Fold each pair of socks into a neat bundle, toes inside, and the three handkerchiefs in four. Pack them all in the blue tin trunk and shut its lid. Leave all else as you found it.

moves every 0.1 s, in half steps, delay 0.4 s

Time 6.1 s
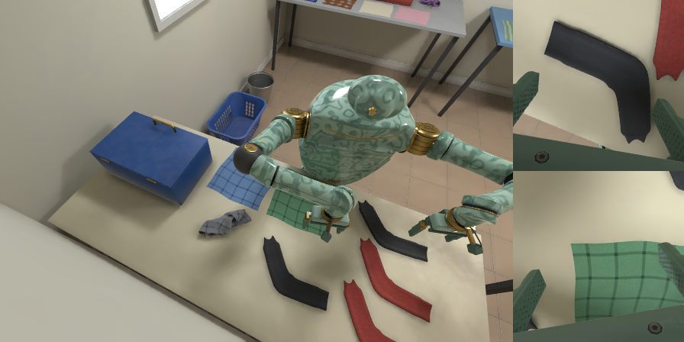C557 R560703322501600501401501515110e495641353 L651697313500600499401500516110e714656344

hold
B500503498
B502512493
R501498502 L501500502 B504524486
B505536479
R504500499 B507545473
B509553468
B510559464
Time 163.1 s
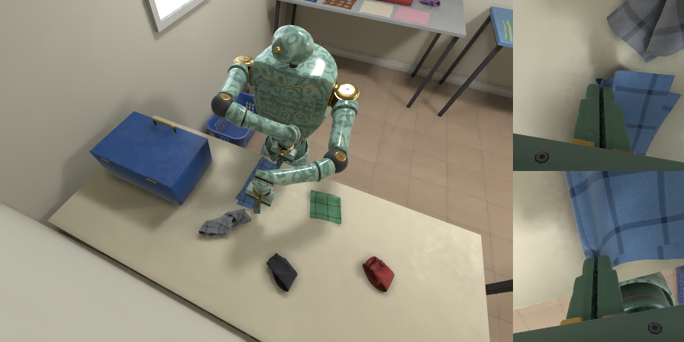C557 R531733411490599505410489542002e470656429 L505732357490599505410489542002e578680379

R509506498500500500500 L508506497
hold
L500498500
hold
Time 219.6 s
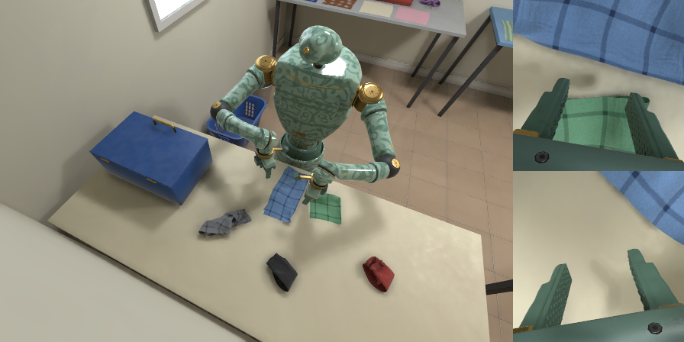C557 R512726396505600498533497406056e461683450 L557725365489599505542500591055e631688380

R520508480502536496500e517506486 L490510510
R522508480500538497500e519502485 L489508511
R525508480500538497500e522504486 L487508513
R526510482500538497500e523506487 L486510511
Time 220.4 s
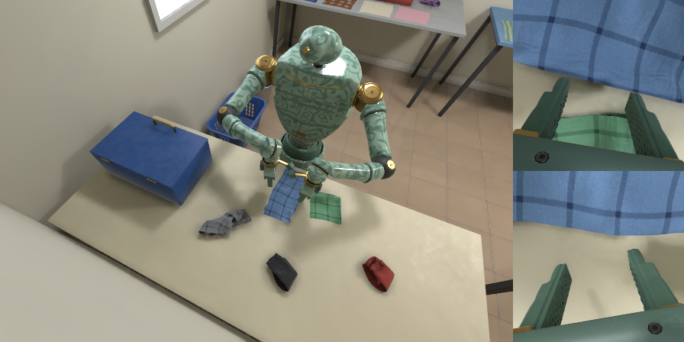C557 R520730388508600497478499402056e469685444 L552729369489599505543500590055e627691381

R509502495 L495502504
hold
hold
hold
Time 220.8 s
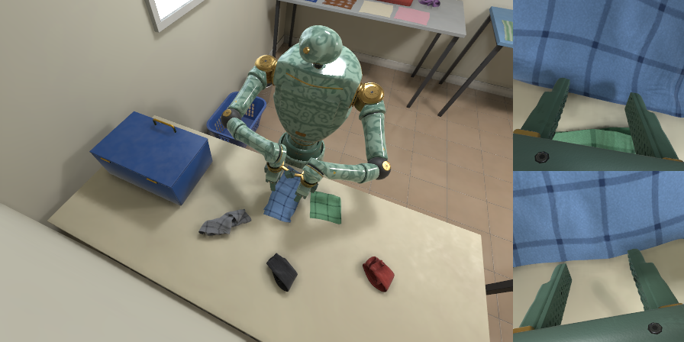C557 R525732384509599496459500409056e473685442 L550731371489599505544500590055e624693382

R501502502500502500500 L501502502501500502500
R503508500501502502500 L501508502
R504514499 L502512499501500502500
R504516499500502503500 L502516499501500504500
R503518500501502504500 L502516499501502504500
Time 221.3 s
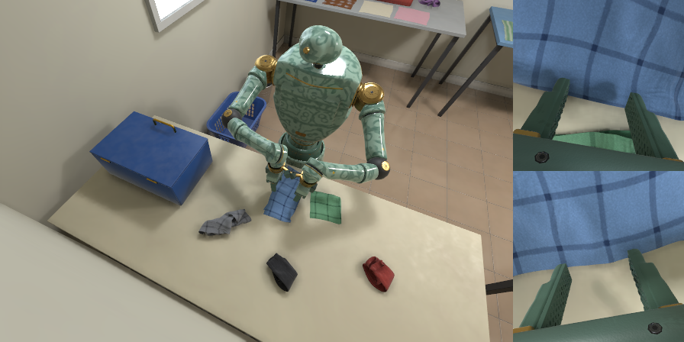C557 R525732384509599496456500410056e474685441 L549731371489599505544500590055e624694382

R503518500501502504500e509498495 L503516500502502503500
R504518499502502503500e506494495 L503516500
R504516499501502502500e506496495 L501516502501500504500
R503514500501502502500 L500514500
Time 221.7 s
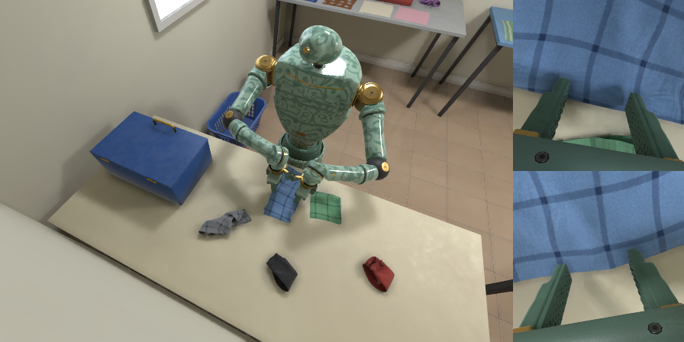C557 R526736384507600496455500411056e476687441 L549735371487599506544500590055e625697383

R503508500500502503500 L502508499
L501504502
hold
hold
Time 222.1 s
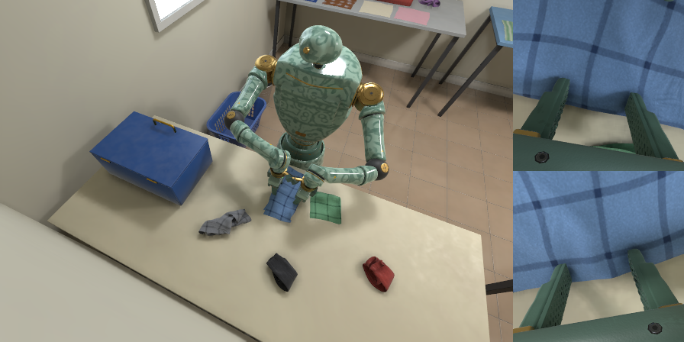C557 R527739383506600497454500411056e477686440 L550738371485599508545500589055e626699384

hold
R500504500500500500497 L500504500502502499497
hold
L501504502502500499497
R500504500500500500497
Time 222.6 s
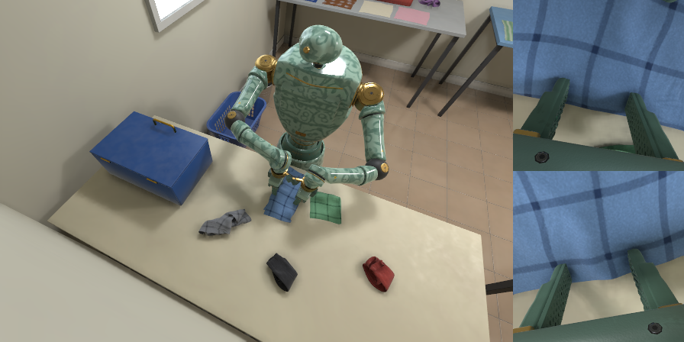C557 R527739383505600498453500412056e477686439 L550738370484598507545501589055e626700385

L501504502500500500497
R500504500498500501497
L501504502502500499497
R498504501499500498497
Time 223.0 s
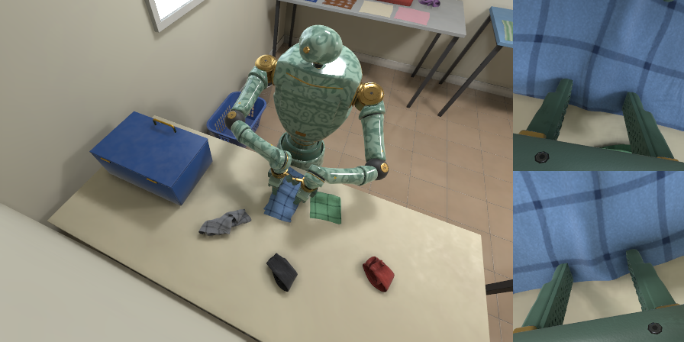C557 R527740383505600498453500412051e478686439 L550738370484599507545500589050e626700384

L501504502500500500497
R500504500500500500497
R500504500 L501504502502500499497
R500504500498500501497
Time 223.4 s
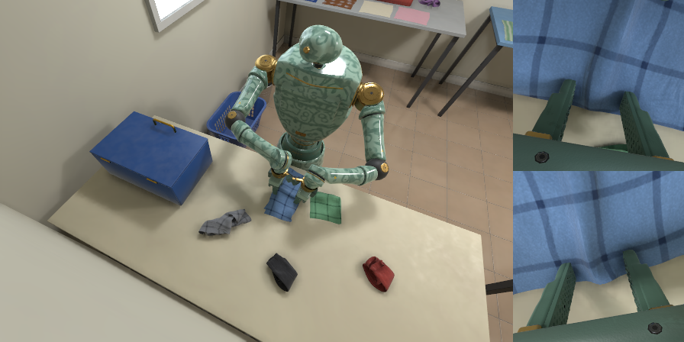C557 R527739383504600498453500412045e478686439 L550738370484599507545500589044e626700384

L500504500502500499497
R498504501500500500497
L500504503500500500497
R498504501500500500497
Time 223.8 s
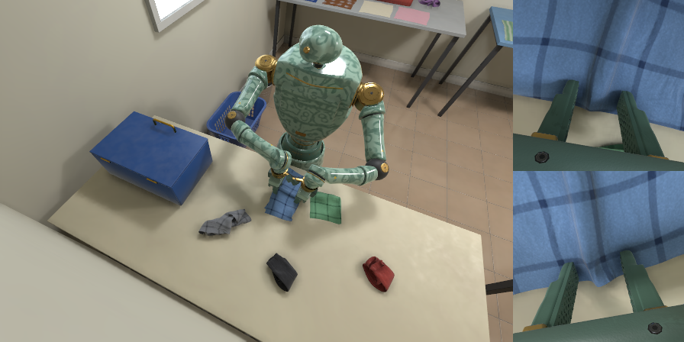C557 R527739383505600498453500412039e478686439 L550738370484599508546500589039e626700384

L501504502500498500497
R500504500500500500497 L501504502
L501504502502500499497
R500504500500500500497
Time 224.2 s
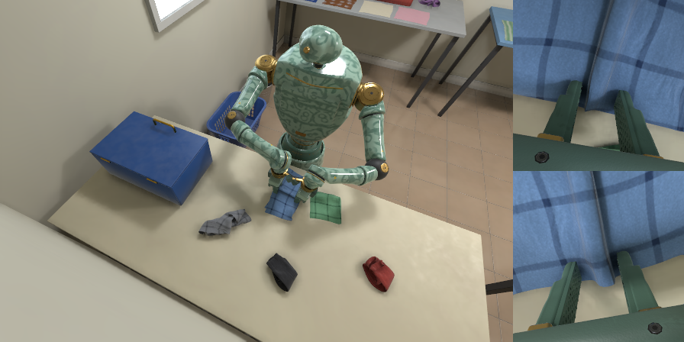C557 R527739383505600498453500412034e477686439 L550738370484599507546501589033e626700384

L500504500500500500497
R498504501498498501497
L501504502502500499497
R498504501500500500497
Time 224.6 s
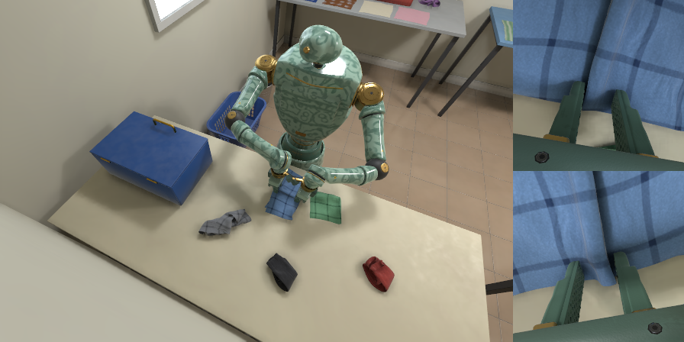C557 R527739383505600498453500412028e477686439 L550738370484599507545500589027e626700384

L501504502500500500497
R500504500500500500497
L501504502500500500497
R500504500500500500497
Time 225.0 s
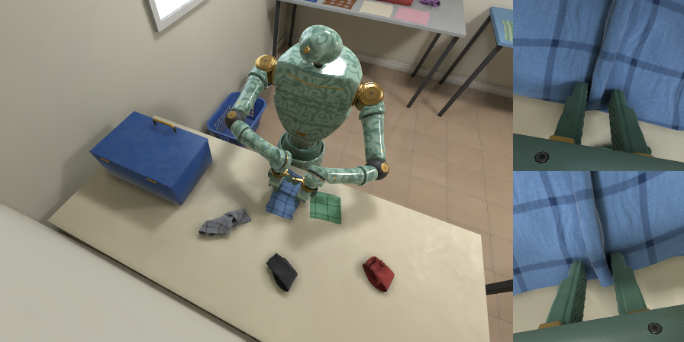C557 R527739383505600497454500411022e477686439 L550738370485599508545500589022e626700384

L500504500502500499497
R498504501500500500497
L500504503500500500497
R498504501500500500497
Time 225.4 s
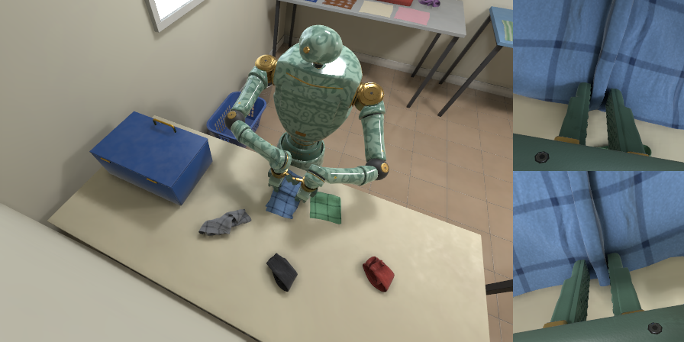C557 R527739383505600498453500412017e477686439 L550738370484598507545501589017e626700385

L501504502500500500497
R500504500500500500497
hold
hold
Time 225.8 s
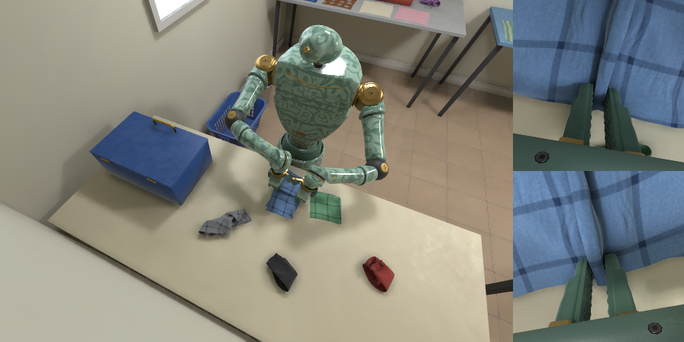C557 R527739383505600498453500412012e477686439 L550738370484598507545501589013e626700384

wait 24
R498504501500500500496 L500504500502500499496
hold
hold
hold
L501504502500500500497
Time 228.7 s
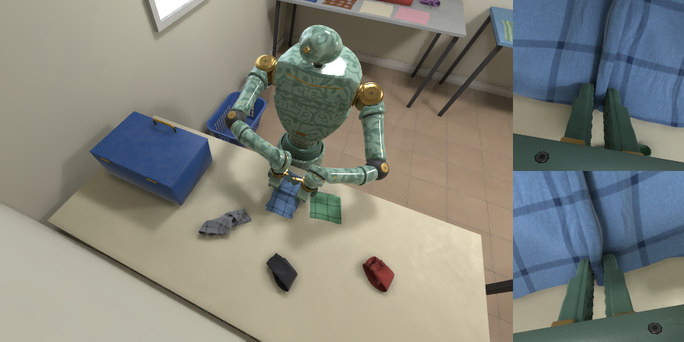C557 R527739383505600498453500412011e477686439 L550738370484598507546501589011e626700384

hold
L501504502500500500497
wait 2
R500498500 L500496500
R498490501 L500490500
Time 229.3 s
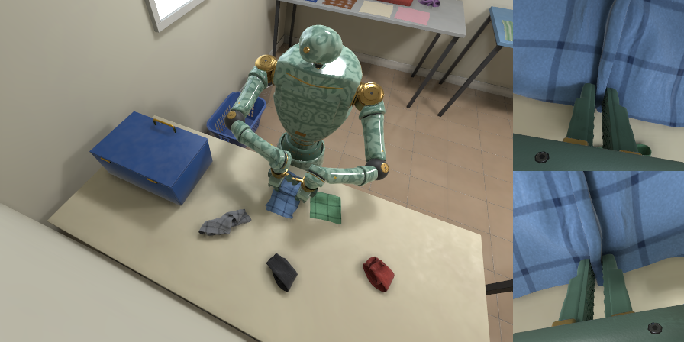C557 R527739383505600498453500412010e477686439 L550738370484598508546500589009e626700384

R498482501500500500497 L500484500500500500497
R498480501498500501497 L501482502500500500497
R500480500498500501497 L501480502
R498482501500500500497 L501482502
R500488503502500499497 L500488500500500500504
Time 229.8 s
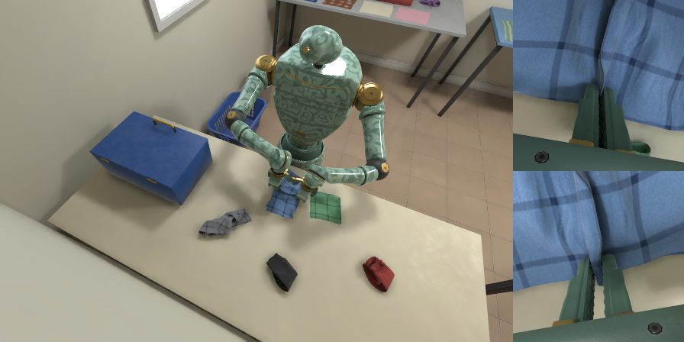C557 R527738383505600498453500412010e477685439 L550737370484598508546500589003e626699384

R501496502500500500497
hold
R500498500500500500497
R498498501500500500497
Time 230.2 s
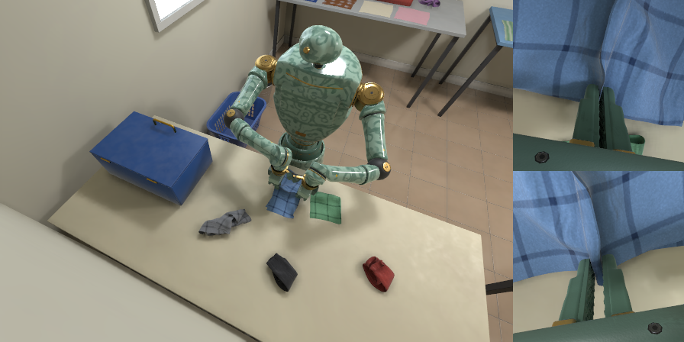C557 R527735383505600497453500412010e477683439 L550733371484598508546500589002e626697383

R500500503500500500497
R501500502
hold
R500498500500500500497
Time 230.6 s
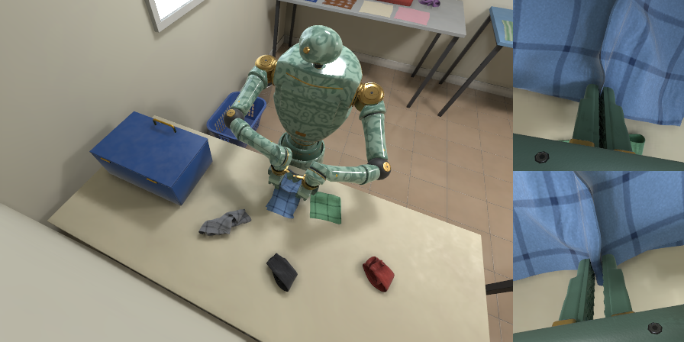C557 R527734383505600497453500412010e477683439 L550733370484598508546500589002e626696383

R498498501500500500497 L501498502
R498492501 L501492502
R500486500 L501484502
R500478500 L500478500
R500472500 L502472499
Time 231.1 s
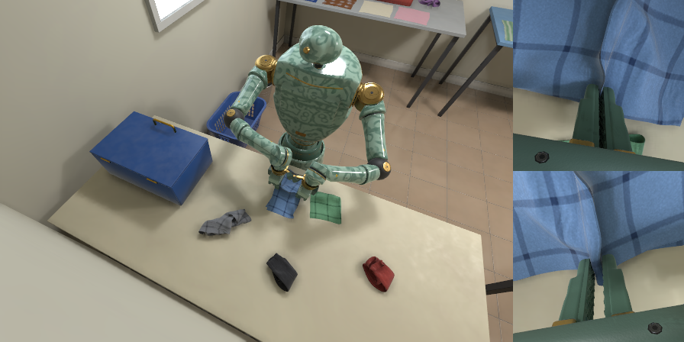C557 R527734383505600497453500412010e477683439 L550733370484598508546500589002e626696383

R500468500 L500468500
R500470500 L500470500
R500474500 L500476500
R500482503 L501484502
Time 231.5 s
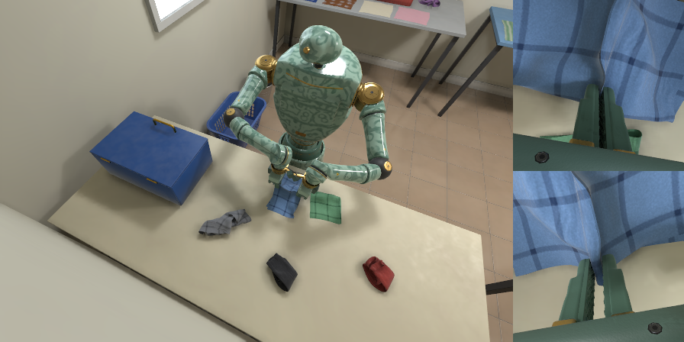C557 R527730383505600497453500412010e476680439 L550729370484598508546500589002e626693382

L501490502
hold
hold
hold
